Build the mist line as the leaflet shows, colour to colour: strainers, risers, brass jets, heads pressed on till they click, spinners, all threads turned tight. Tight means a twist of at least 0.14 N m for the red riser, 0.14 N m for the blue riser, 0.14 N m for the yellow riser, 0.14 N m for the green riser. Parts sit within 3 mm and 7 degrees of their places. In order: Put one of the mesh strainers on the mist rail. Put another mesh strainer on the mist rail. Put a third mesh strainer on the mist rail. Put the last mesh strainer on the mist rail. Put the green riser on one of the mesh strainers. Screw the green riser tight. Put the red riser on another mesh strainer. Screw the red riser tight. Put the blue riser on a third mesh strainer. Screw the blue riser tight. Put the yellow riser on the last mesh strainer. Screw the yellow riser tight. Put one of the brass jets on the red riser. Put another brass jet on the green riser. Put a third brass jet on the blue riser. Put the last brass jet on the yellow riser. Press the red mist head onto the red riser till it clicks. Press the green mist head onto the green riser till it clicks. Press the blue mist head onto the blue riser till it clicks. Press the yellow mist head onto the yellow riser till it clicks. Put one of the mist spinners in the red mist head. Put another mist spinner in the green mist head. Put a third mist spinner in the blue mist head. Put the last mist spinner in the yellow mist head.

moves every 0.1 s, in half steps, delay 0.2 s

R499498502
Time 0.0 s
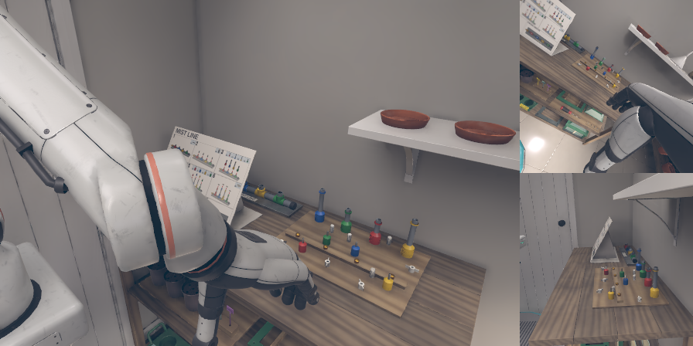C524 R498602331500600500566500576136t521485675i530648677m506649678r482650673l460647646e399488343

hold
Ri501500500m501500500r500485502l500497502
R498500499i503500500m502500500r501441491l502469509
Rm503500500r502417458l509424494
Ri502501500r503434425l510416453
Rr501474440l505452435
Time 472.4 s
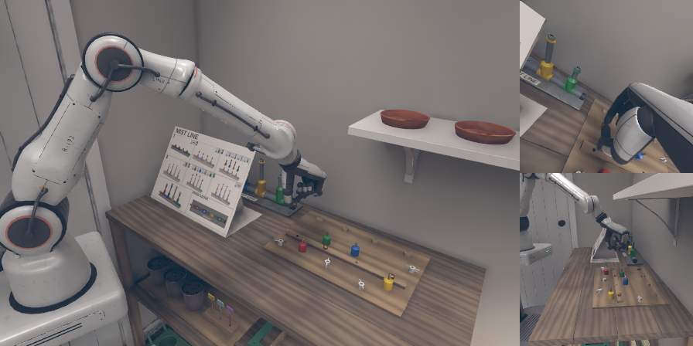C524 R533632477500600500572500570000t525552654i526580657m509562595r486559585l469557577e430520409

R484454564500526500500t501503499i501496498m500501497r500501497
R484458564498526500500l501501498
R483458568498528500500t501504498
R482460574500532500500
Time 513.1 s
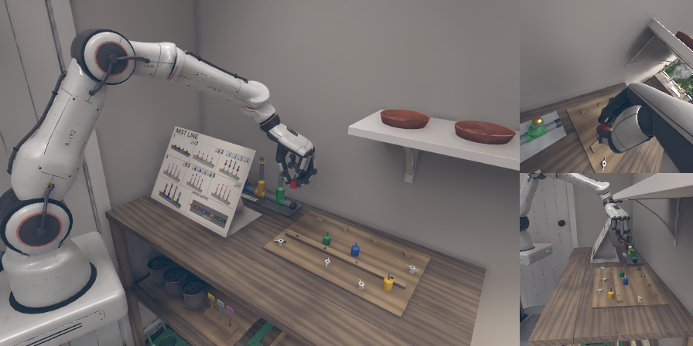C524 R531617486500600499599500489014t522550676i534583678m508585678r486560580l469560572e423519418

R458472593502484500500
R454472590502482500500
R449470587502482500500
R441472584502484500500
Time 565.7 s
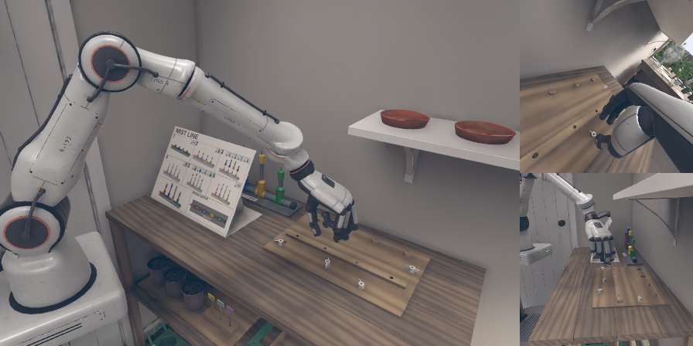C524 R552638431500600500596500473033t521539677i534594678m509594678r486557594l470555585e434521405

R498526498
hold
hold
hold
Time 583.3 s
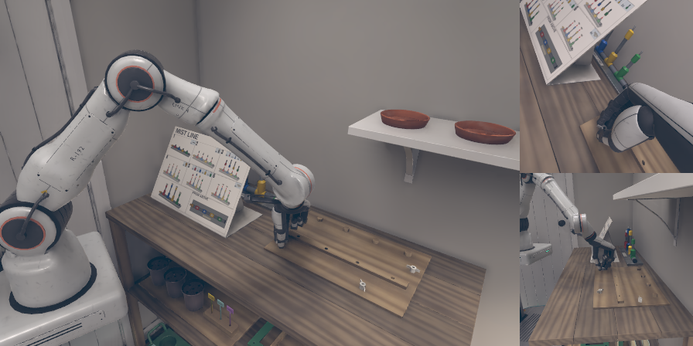C524 R521656455500600500508500600007t521550677i534576678m509580678r486557593l470556584e445528402

R498480498r500500496l501501496
R500460502m499495498r500500496l501501496
R500438510500504500500r500501496
R500424520500508500500r500501496l500501497
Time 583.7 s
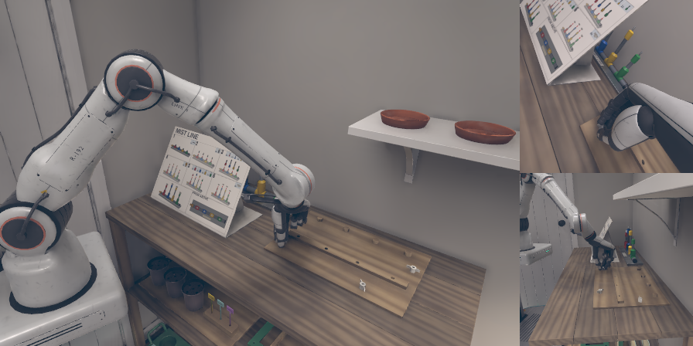C524 R521655455500600500508500600005t522552677i533577678m509580679r486557589l470556580e444527402

R500414537500514500500t501508498r500501496l500501497
R503416554500518500500r500501496l500501497
R504422568500524500500
R502432576500528500500m500495497r499502498l500501498
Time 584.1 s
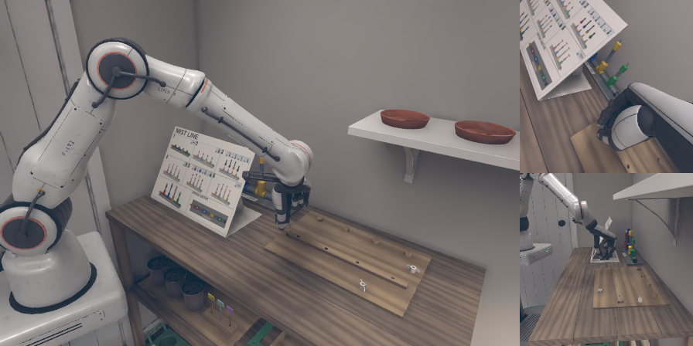C524 R522637462500600500517500599005t522552677i533577678m509579678r486558583l470558575e434520403

R503436582500530500500
R504438585500530498500
R504442589500532498500r500502499l500501499
R504448587500532498500
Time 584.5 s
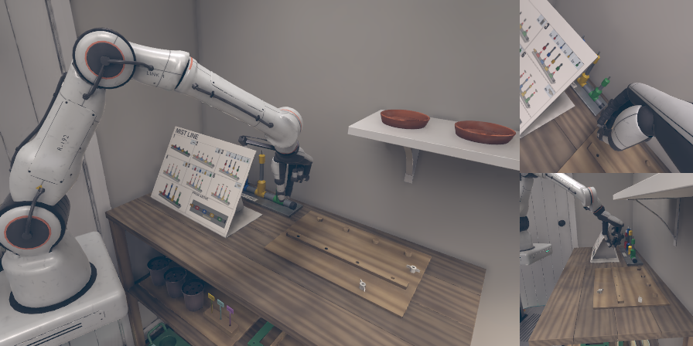C524 R523624476499600499534501594005t522552677i533577678m509579678r486560581l469559573e430518406

R505450591500532498500
R505452591500532498500
R503456591502534498500
R502464584502532498500
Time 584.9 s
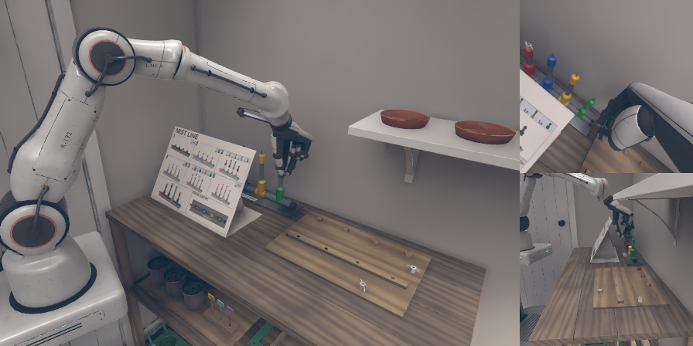C524 R525612499499600499558502581005t522552677i533577678m509579678r486561580l469560572e427519415

R502490560500522498500
R501512533500512498500
R502514511
R500506500
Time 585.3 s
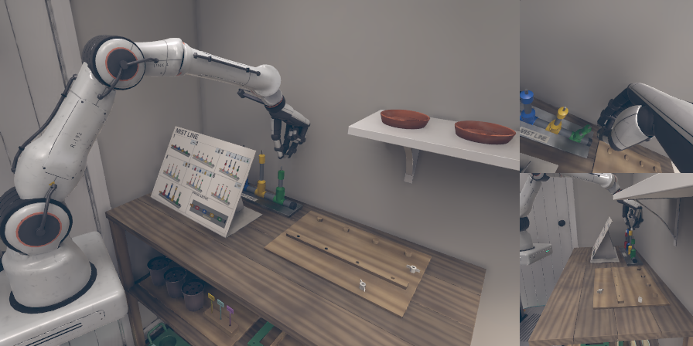C524 R525607515499600499573501568005t522552677i533577678m509579678r486561580l469560572e428523423

hold
hold
hold
hold
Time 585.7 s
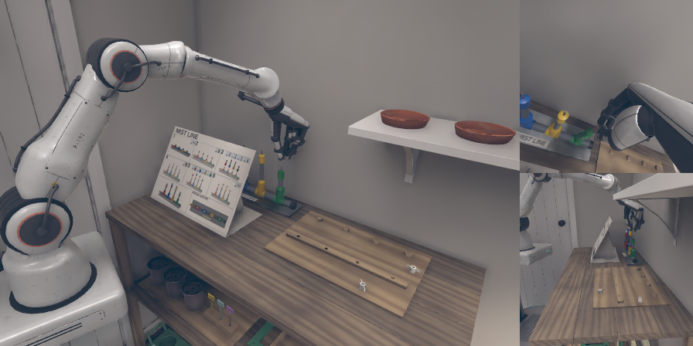C524 R525608516500600500574501567005t522552677i533577678m509579678r486561580l469560572e428523423

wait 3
R501498496
hold
R499498496
hold
hold
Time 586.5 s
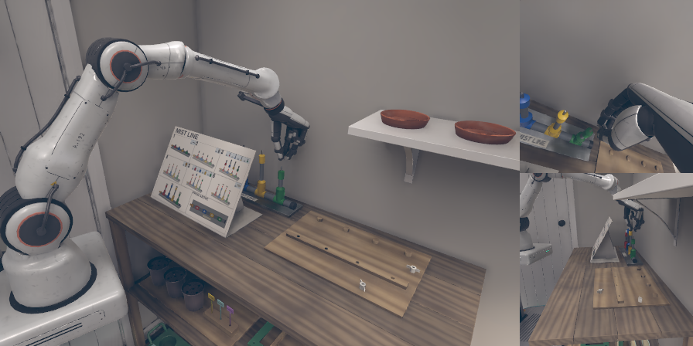C524 R526608516500600500574500567005t522552677i533577678m509579678r486561580l469560572e428523423

R495514505500502500500t500507498
R489530512500504500500
R487536512500504500500
R491526506
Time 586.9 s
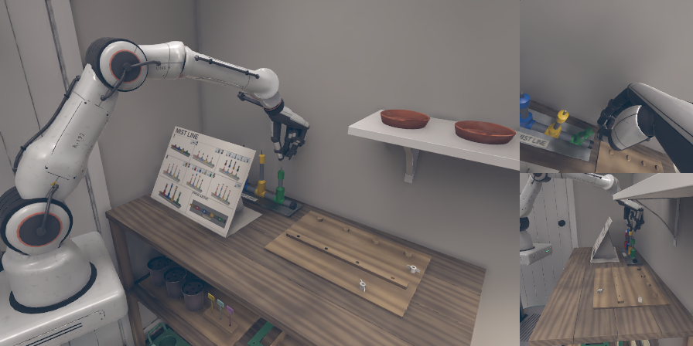C524 R525611516500600499575501566005t522552677i533577678m509579678r486561580l469560572e428524424

R496522501
R498520498
R500520498
R500518498
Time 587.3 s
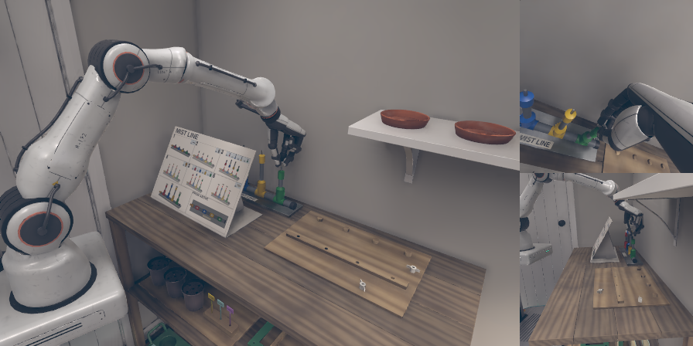C524 R524617518500600499576501565005t522552677i533577678m509579678r486561580l469560572e428525425

hold
R498500498
hold
hold
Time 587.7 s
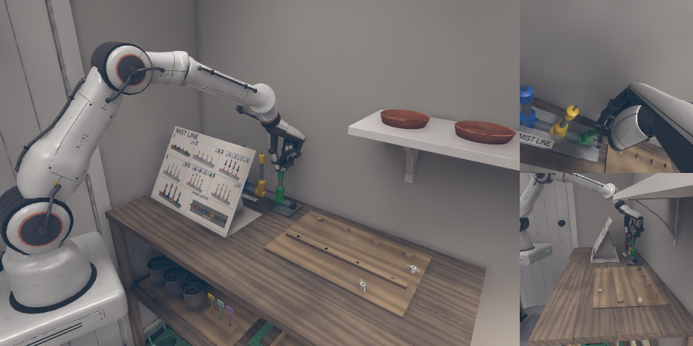C524 R524620518500600499576501565005t522552677i533577678m509579678r486561580l469560572e429525425

Rt500505498i500498499m500496498
Rt500502500i500499500m500499500
Rt500499500i500501500m500501500
Rt500499500i500502500m500501500
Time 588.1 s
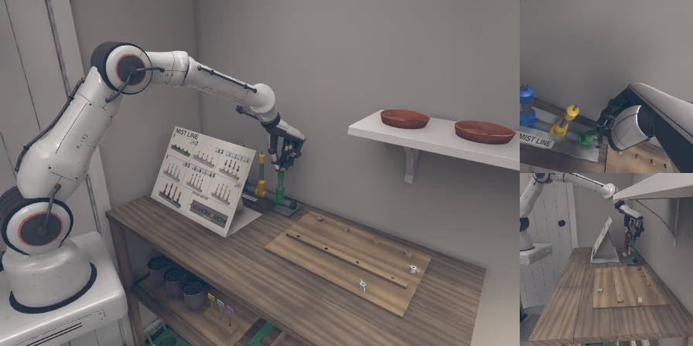C524 R524620518500600500576500565006t522551677i534577678m509579678r486561580l469560572e429525425

Rt500498500i500502500m500502500
Rt500498500i500503500m500503500
Rt500495500i500507500m500506500r500499502l500499502
Rt500494500i500510500m500508500r500500505
